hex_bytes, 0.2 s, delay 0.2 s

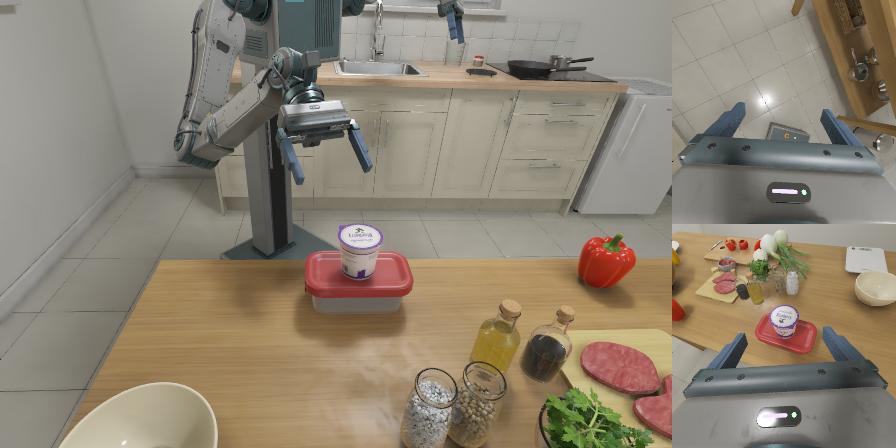R 5 247 542, 37 55 -75, -89 0 -45, 110. L 403 128 1344, 26 90 -34, -48 -19 -86, 110. Camera 1326, 2 54 84, 100 -4 0

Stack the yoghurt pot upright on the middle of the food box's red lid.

done
